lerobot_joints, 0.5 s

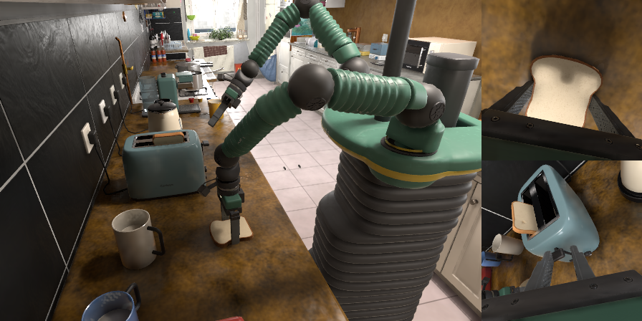R joints 56 40 42 116 69 13 -84, 585 -240 235, 61 37 -70, 2 -89 -46, 33. L joints 18 71 38 88 -59 43 60, 537 133 15, 0 1 -100, 24 -97 0, 99. Torso joints 899. Base. Camera 542 876 646, -5 -88 -46, -100 7 -2
{"right_j1.pos": 55.5, "right_j2.pos": 39.7, "right_j3.pos": 41.8, "right_j4.pos": 116.4, "right_j5.pos": 69.0, "right_j6.pos": 13.5, "right_j7.pos": -84.5, "right_grip.pos": 30, "left_j1.pos": 18.2, "left_j2.pos": 71.0, "left_j3.pos": 37.7, "left_j4.pos": 87.6, "left_j5.pos": -59.0, "left_j6.pos": 42.8, "left_j7.pos": 60.3, "left_grip.pos": 90, "t1.pos": 898.6, "forward.pos": 0.0, "left.pos": 0.0, "turn_left.pos": 0.0}

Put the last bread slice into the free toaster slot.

{"right_j1.pos": 81.3, "right_j2.pos": 64.7, "right_j3.pos": 45.8, "right_j4.pos": 123.1, "right_j5.pos": 74.3, "right_j6.pos": 19.1, "right_j7.pos": -110.2, "right_grip.pos": 30, "left_j1.pos": 4.2, "left_j2.pos": 67.8, "left_j3.pos": 34.6, "left_j4.pos": 93.5, "left_j5.pos": -58.2, "left_j6.pos": 38.3, "left_j7.pos": 93.2, "left_grip.pos": 90, "t1.pos": 898.3, "forward.pos": 0.0, "left.pos": -0.1, "turn_left.pos": 0.0}
